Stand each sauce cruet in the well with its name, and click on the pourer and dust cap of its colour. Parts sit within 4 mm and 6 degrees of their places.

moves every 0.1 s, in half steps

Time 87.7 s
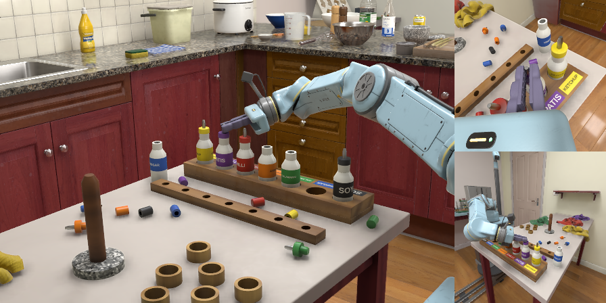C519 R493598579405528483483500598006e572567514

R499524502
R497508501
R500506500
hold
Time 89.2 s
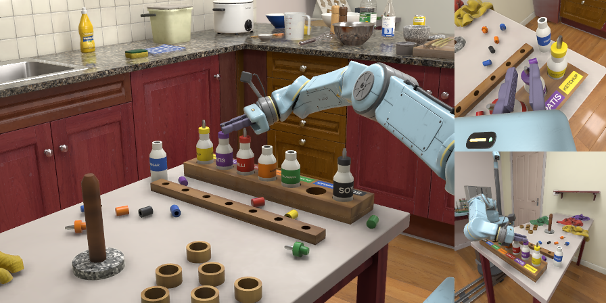C519 R493598579406530483483501598019e571566514

R511490504502500489500
R525474508506500478500
R536458493510498471500
R541458473510498467500
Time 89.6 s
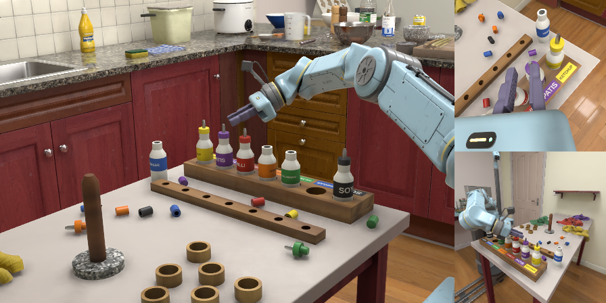C519 R498592579412545484482499598019e572558513

R538468455510500462500
R530486444510498462500
R518500441512498463500
R512508447511498465500
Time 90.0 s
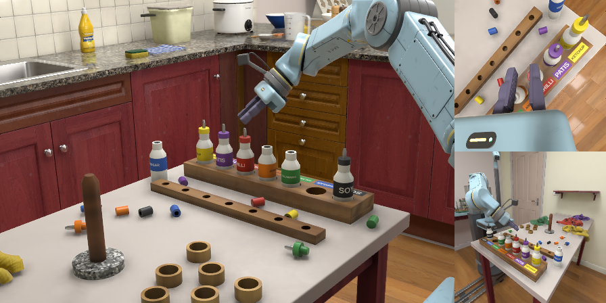C519 R504590567428569489480495598019e573533503

R509508449509498464500
R509510449510498462511
R509512449509496464500
R509516452509496464500
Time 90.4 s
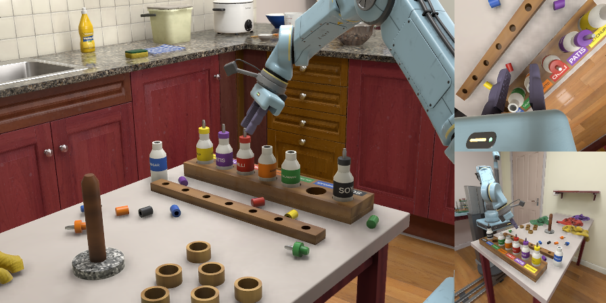C519 R506593556449586493476493597030e567520492

R507524456508498463500
R506528457508498463500
R507534465509496464500
R507538467509496464500
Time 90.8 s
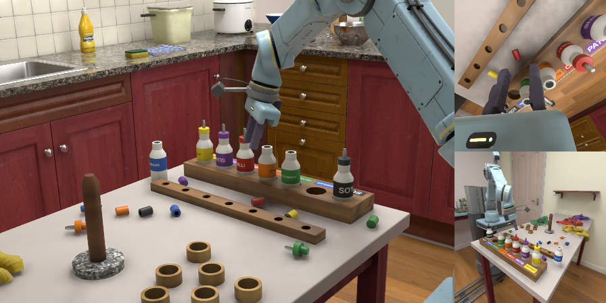C519 R508599547475597499472494596030e557515484

R506544474508498463500
R508546479508498463500
R508548486508496463500
R507550488508496463500
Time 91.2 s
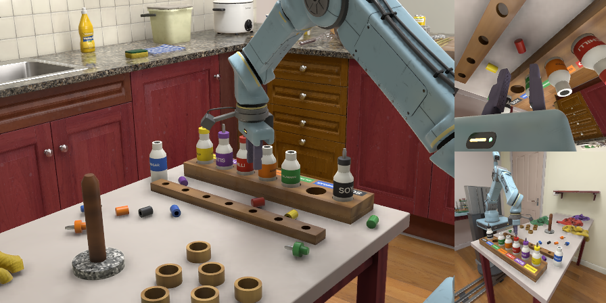C519 R509610543502600505468496595030e544518479

R507550492508498463500
R506548497507498465500
R505546499507496467500
R504544500505498471500
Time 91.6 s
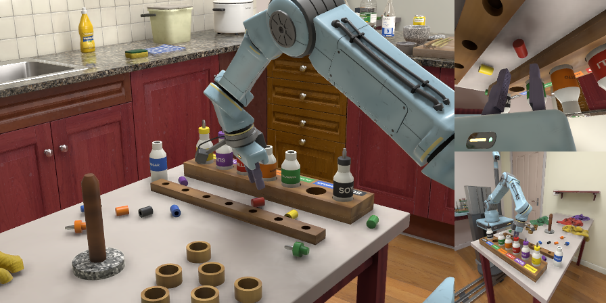C519 R511620542527596511465499594030e531527476

R503528499504498481500
hold
hold
hold
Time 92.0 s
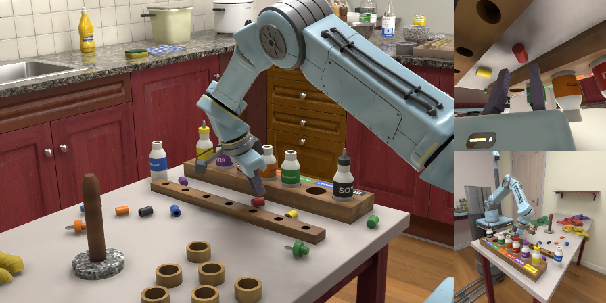C519 R511623542532594512465500594030e527531475

R497522501499502502500
R500540500
R501540498500502500500e497518512
R502526497
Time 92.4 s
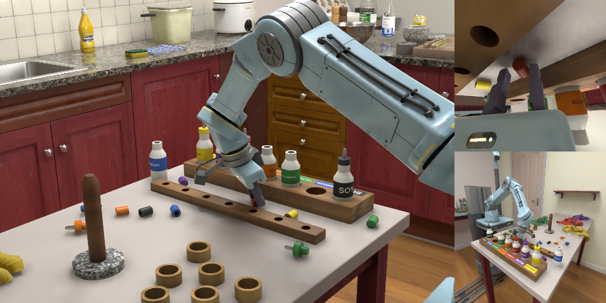C519 R511629542532594511466500594030e526534477

R502512497
hold
hold
R500500500500500500470
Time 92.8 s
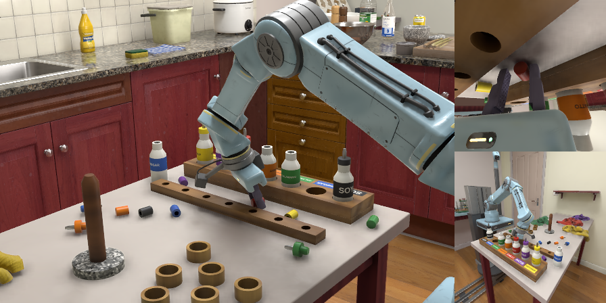C519 R511630542532594511466500594030e526535477

hold
R501500498
hold
hold
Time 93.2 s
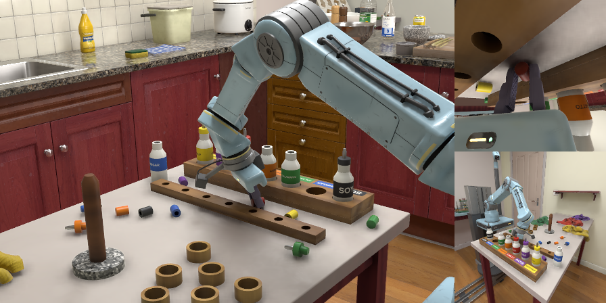C519 R512630542532594511466500594018e526534477

hold
hold
hold
R497476501497500510500
R496452502492500521500
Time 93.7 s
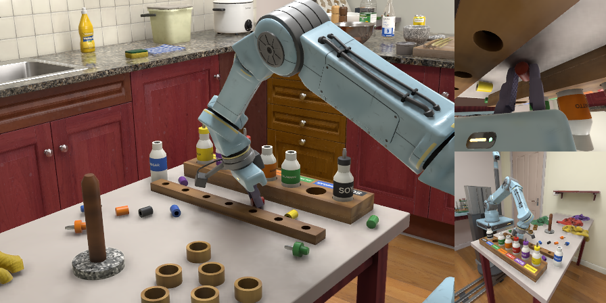C519 R511629542530595511466500594018e527533477

R496440507490500529500
R494444510488500532500
R493448512487500534500
R494450518486500536500
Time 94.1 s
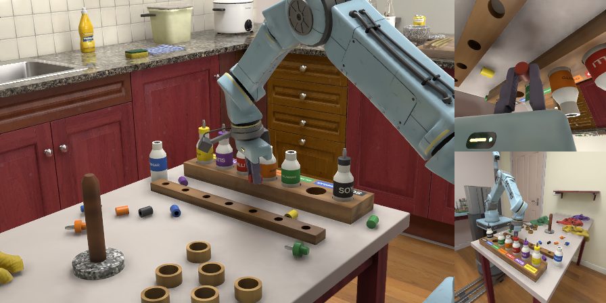C519 R510616544507600502466500594018e540523481

R493456519487500534500
R493460519487500534500
R493464519489500535500
R492468521487500534500
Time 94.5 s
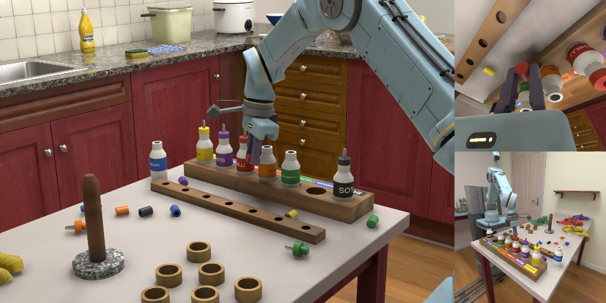C519 R508607548481598493466500594018e553520487

R494468522487500534500
R493470524487498534500
R495470525488500537500
R494472526488500537500
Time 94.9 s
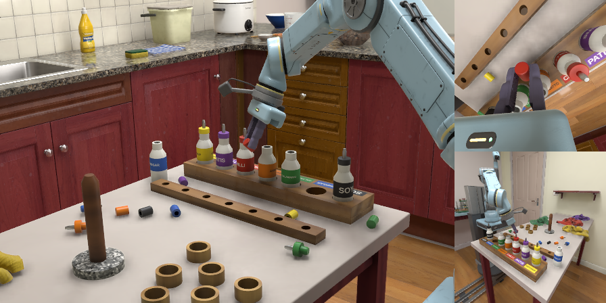C519 R507600553457589484466501594018e563523494

R494472526487500534500
R493472528487500534500
R493474528487500534500
R495474529489500535500
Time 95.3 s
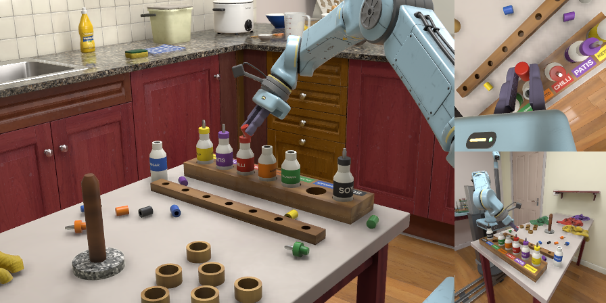C519 R506594559436573476466501594018e571530501

R494476531489500535500
R495476532489500535500
R497480533487500534500
R494486534487500534500
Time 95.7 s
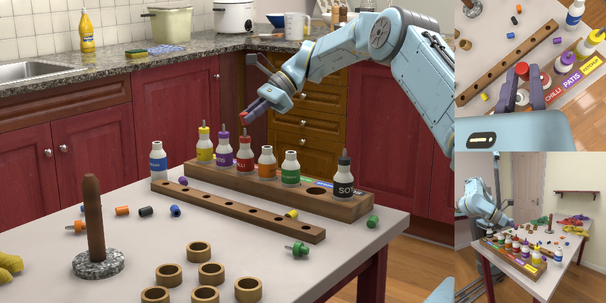C519 R505588566420551470466500594018e577542508

R497504529489500531500
R497516517492500525500
R499514509
R500506504498500503500
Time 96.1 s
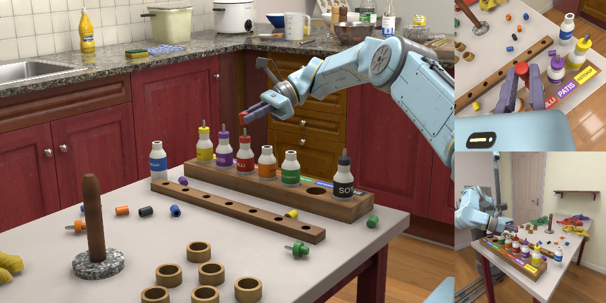C519 R504590570412534468466500594018e578554513

hold
R498502499500500500500
hold
hold
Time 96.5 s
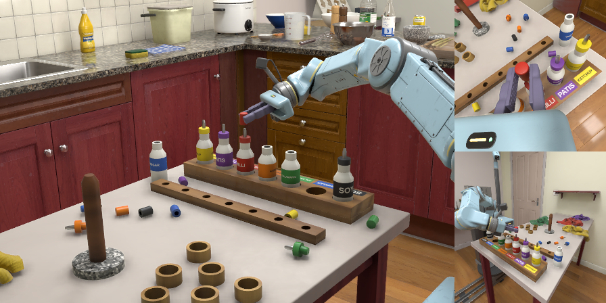C519 R504590570412534468466500594018e578554513

R502508501
R502518501
R502528501
R500534500
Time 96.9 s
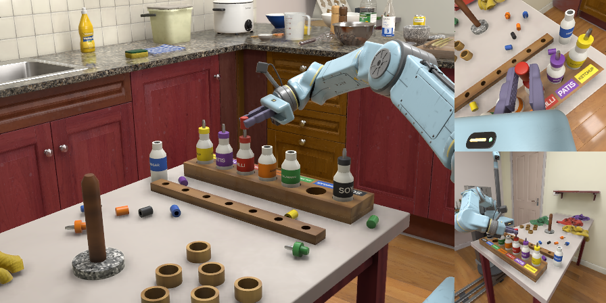C519 R504593571412534468466500594018e578556513

R500542500
R500546500
R500534500498500499500
hold
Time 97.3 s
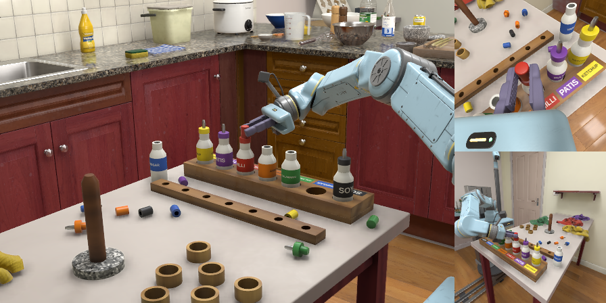C519 R505597571411531468466500594018e579560514

R499518502
R500506500
R500502500
R500502500
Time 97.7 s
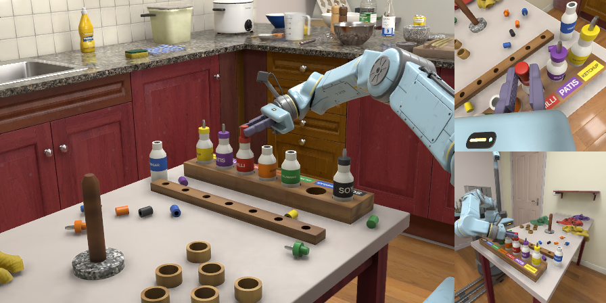C519 R504597571411533467466501594018e578559514

hold
hold
R502502501501500498512
hold
hold
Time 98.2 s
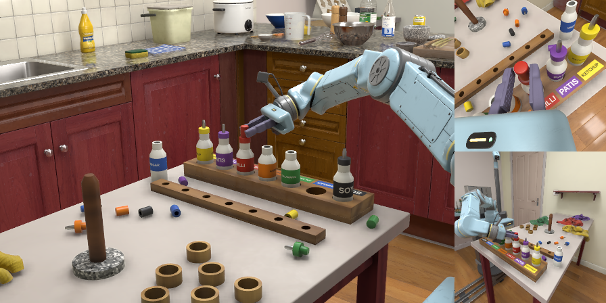C519 R505598571411533467466501594029e578559514

hold
R502496501499500497500
R512482507497500489500
R523466511496502479500
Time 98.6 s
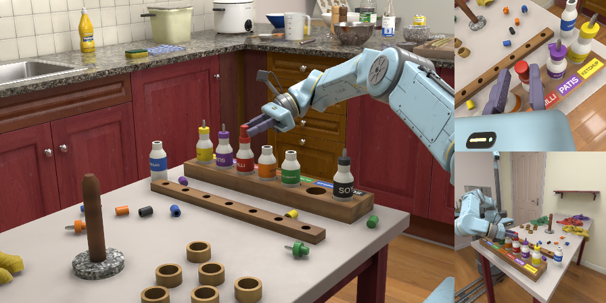C519 R506596571413536467466503594030e578558514

R537458492494504471500
R547462463491506467500e527396469
R540482440492506465500
R524512426493506464500
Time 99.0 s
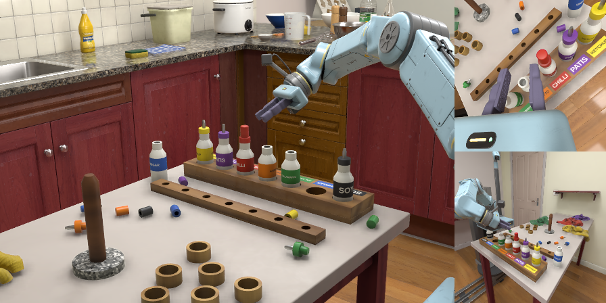C519 R514589565422554468472515595030e581539508

R511528425492506463500
R511528425494508462500
R511530430494510462500
R511528430494510462500
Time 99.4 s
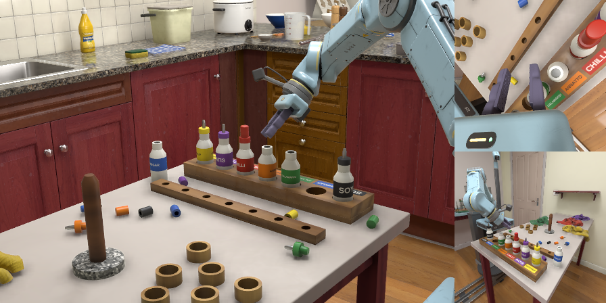C519 R516596549438572469483526595030e577522497

R511528433495510465500
R510528432497510466489
R510528432498510464500
R509526429499512462500
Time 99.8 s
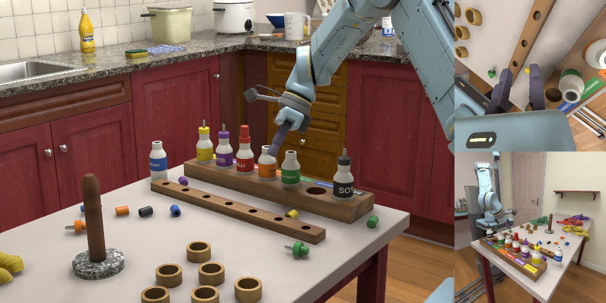C519 R519602534457586472499531595023e568512486

R510526432498512464500
R511526430500512465500
R511526433502514464500
R510524432502514464500
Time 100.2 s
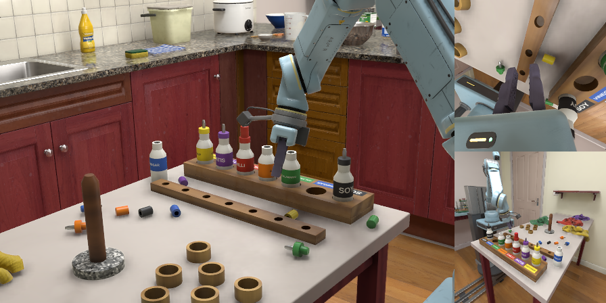C519 R521608519478594475516529594019e559506475

R508526431502514464500
R509524433502514464500e456490456
R511524430504514465500
R511524433506514466500
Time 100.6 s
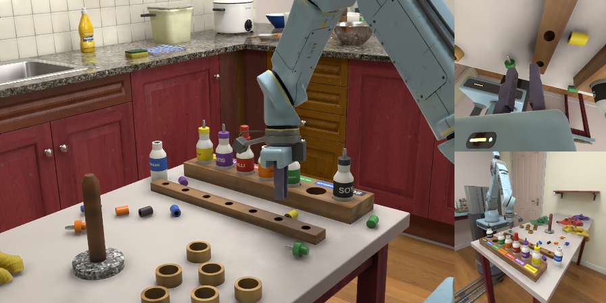C519 R524613504502598479533520592019e549504465

R510526432507514465500
R509526433507514465500
R509526445508512470500
R506526457507510476500
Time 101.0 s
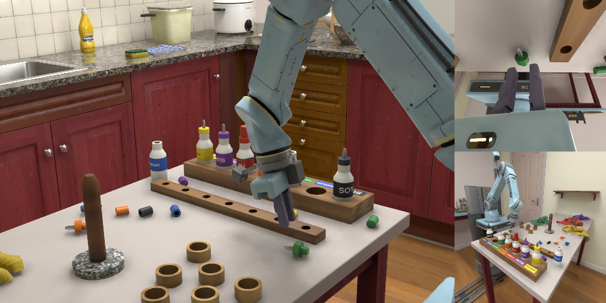C519 R526619490524596483545505589019e537505454

R503516479504506486500
hold
hold
R500522500
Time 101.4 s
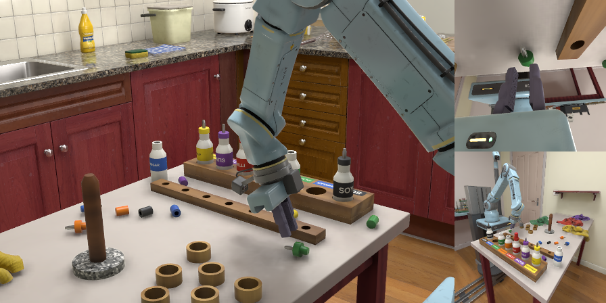C519 R526621487530594484548500588019e533507452

R498544499
R497544498498502499500
R498528496
R499514497
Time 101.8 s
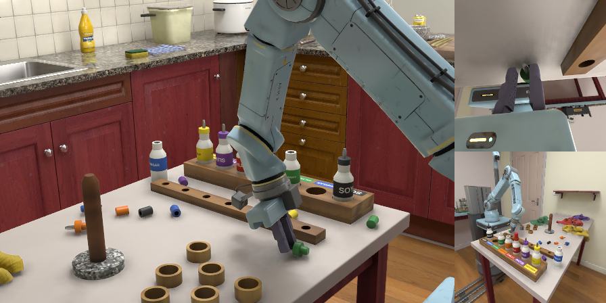C519 R526629486530594483548500587019e529512455

hold
hold
R500500500500500500481
R498500499
hold
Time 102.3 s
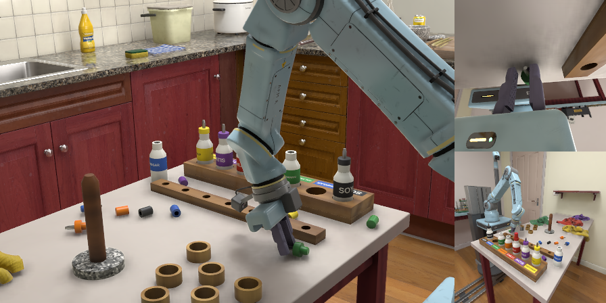C519 R526630486530594483548500588019e528512455

hold
hold
hold
hold
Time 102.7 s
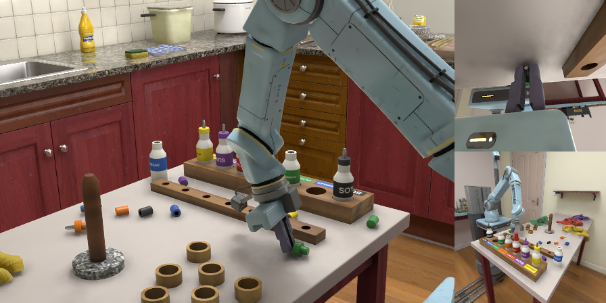C519 R526630486530594483548500588007e528512455

hold
hold
hold
R501478510495494509500
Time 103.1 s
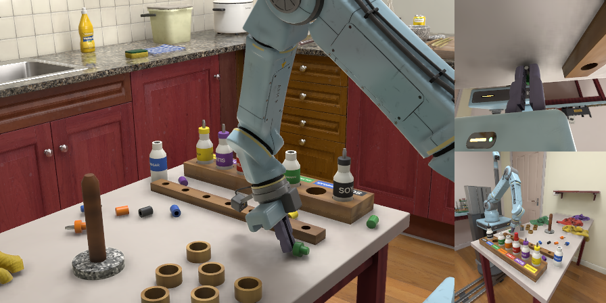C519 R526629486530594483548501588007e528512455

R502456524490488517500
R504448541486486524500
R503452550484482528500
R505460551485482530500
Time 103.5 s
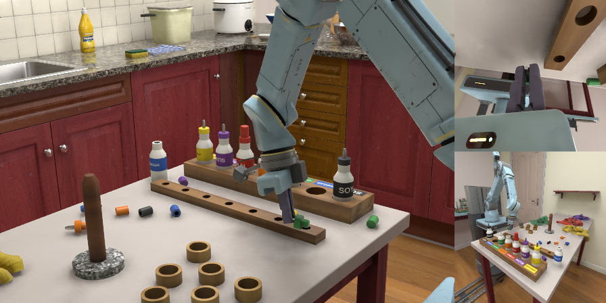C519 R526618495514596475535518592007e541506461

R505464547485482530500
R502470545485480533500
R501472542486480531500
R502474540488482532500
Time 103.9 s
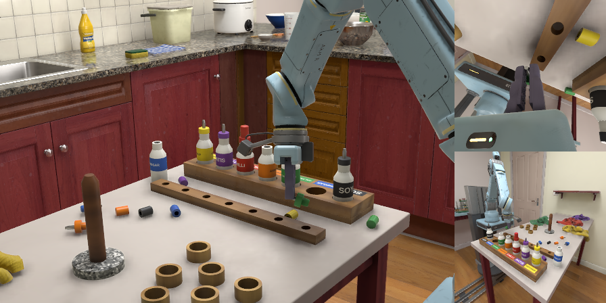C519 R527612505496594466515534593007e554505470

R501476538488482532500
R501476538490482533500
R500476539492482534500e555514541
R502476540492484534500
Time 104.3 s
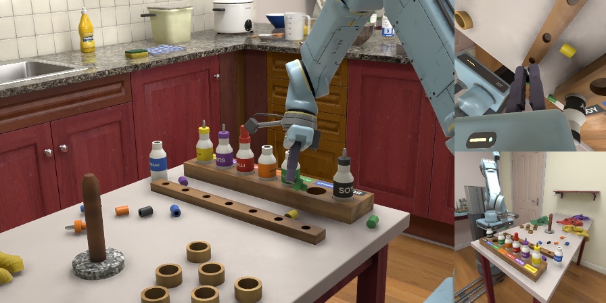C519 R527606513478588457493542590007e564507479

R504476541493484535500
R502476540495484536500
R502478540495484536500
R500476539495486536500
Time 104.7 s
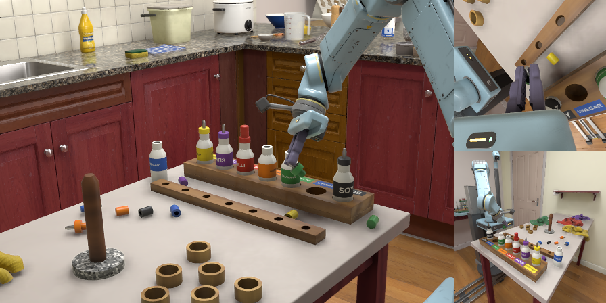C519 R527601522461577450472541587007e574512487

R501476538496486535500
R504476541498486536500
R503478543498488538500
R502480540498490538500
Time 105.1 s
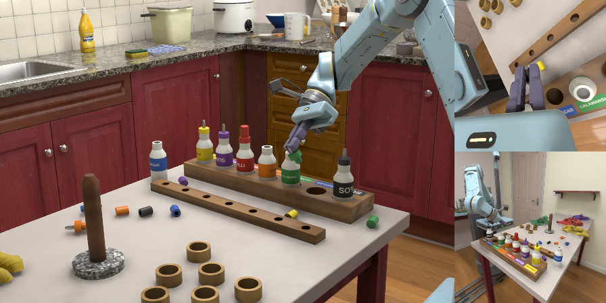C519 R528596531446563444453532582007e583519495

R504478541499490537500
R503480543501490538500
R503482543501490538500
R503486543501492538500
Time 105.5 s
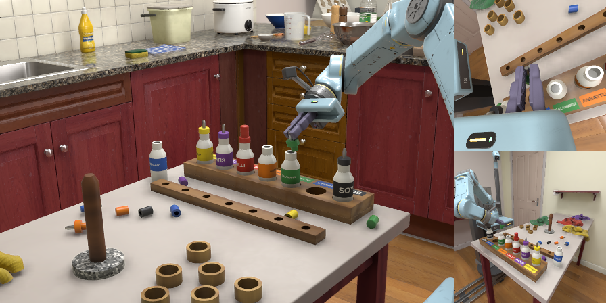C519 R529591541435547440440516578007e591530503

R503490543501494538500
R504502537501496533500
R502514529503496527500
R500514516502498517500
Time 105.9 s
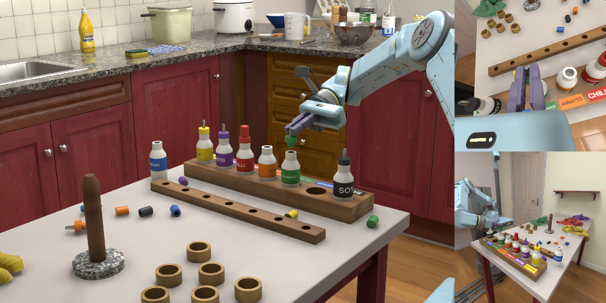C519 R529592548428532438435501576007e595543510

hold
hold
hold
R502508501
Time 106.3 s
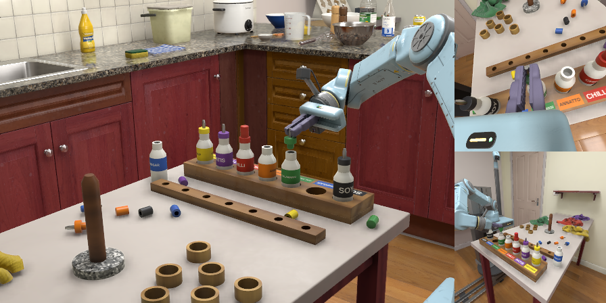C519 R529592548427531439435500576007e596545510

R503514502
R501520503498500499500
R500524500
R500532500
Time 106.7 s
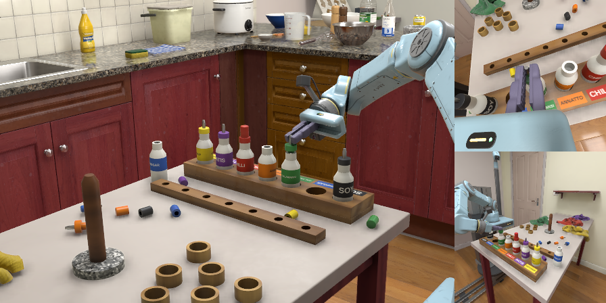C519 R529597549427531438435501576007e595547511

R500538500
R500532500
R500530500
R503516499
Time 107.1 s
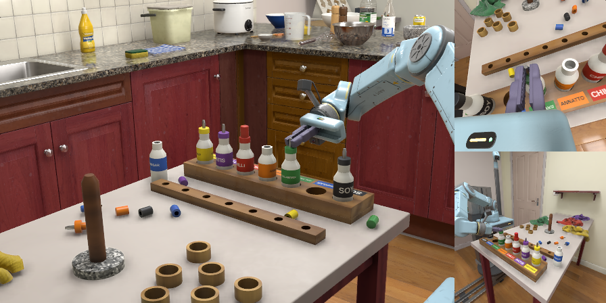C519 R529598549427528438436500577007e595550512

R501504498
R500502500
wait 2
R500500500500500500500
hold
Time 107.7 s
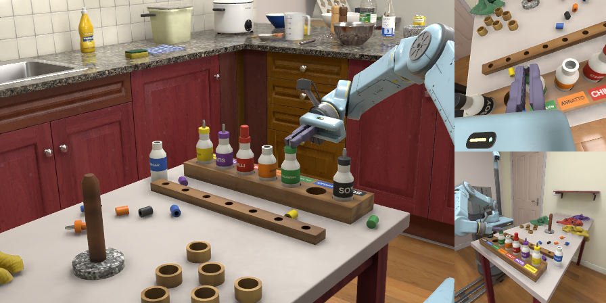C519 R529598549427529438436501576007e595549512

hold
hold
R500500500500500500512
hold
hold
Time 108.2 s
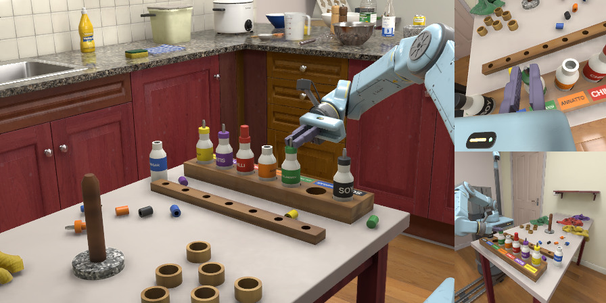C519 R529598549427529438436501576018e595549512

hold
R504494505505500496500
R514476515515498490500
R531456518522496485500
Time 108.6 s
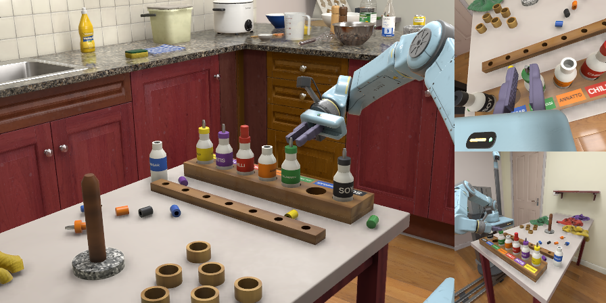C519 R531596550428535439435499576019e595546511

R552438507527496481500
R565436487531496479500
R566452462533494480500
R558476444531492479500
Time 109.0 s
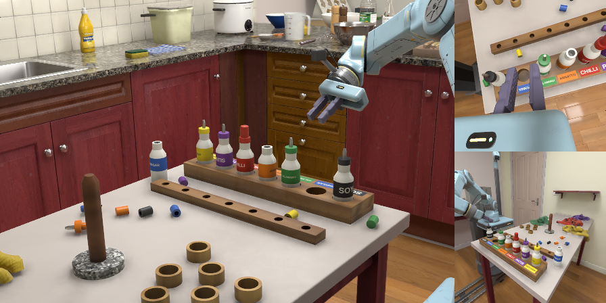C519 R543584548437557447432492573019e599527501

R551494432529492478500
R544506428530492476511
R537514429529490478500
R535524432529490478500e496434428
